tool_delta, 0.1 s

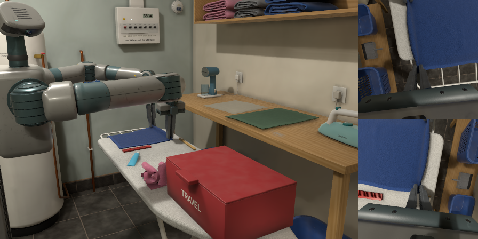R -53 468 1477, -7 99 12, 89 1 45, 8. L -154 468 1676, 6 99 -12, -89 0 -45, 9. Base. Camera 1369, 0 25 97, 100 2 0

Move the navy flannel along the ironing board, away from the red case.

R500503500499501500503 L500497500500500500527 B500500500
